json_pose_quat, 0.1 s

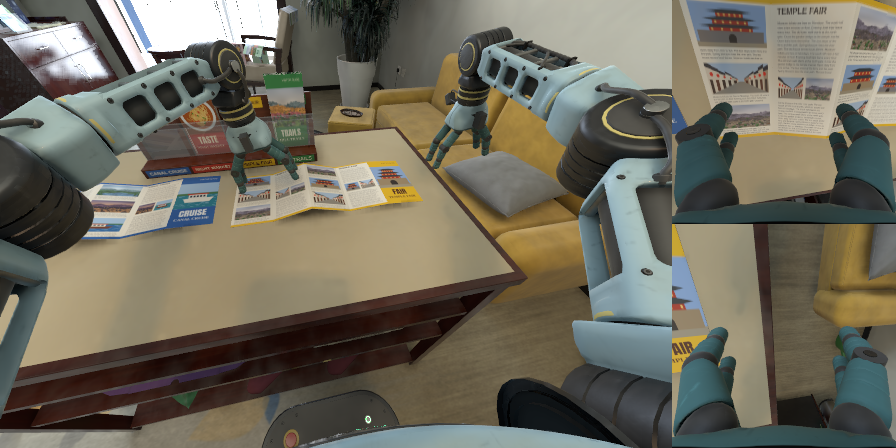R 598 -433 885, 0 -18 -98, 1 -98 18, 112, tips 19 -66 131, 19 66 131, -19 66 131, -19 -66 131. L 594 56 882, 0 -16 -99, 1 -99 16, 108, tips 19 62 131, 19 -62 131, -19 -62 131, -19 62 131. Base. Camera 132 -14 1194, 66 -13 -73, -19 -98 0
{"right": {"position": [0.598, -0.433, 0.885], "rotation": [0.088, 0.996, 0.003, 0.000], "gripper": 0.112, "thumb": [0.019, -0.066, 0.131], "index": [0.019, 0.066, 0.131], "middle": [-0.019, 0.066, 0.131], "ring": [-0.019, -0.066, 0.131]}, "left": {"position": [0.594, 0.056, 0.882], "rotation": [0.080, 0.997, 0.003, 0.001], "gripper": 0.108, "thumb": [0.019, 0.062, 0.131], "index": [0.019, -0.062, 0.131], "middle": [-0.019, -0.062, 0.131], "ring": [-0.019, 0.062, 0.131]}, "base": [0.000, 0.000, 0.000]}

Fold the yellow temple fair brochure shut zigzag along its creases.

{"right": {"position": [0.598, -0.434, 0.884], "rotation": [0.088, 0.996, 0.002, -0.001], "ring": [-0.019, -0.066, 0.132]}, "left": {"position": [0.594, 0.056, 0.881], "rotation": [0.080, 0.997, 0.003, 0.000], "thumb": [0.019, 0.063, 0.131]}, "base": [0.000, 0.031, 0.000]}
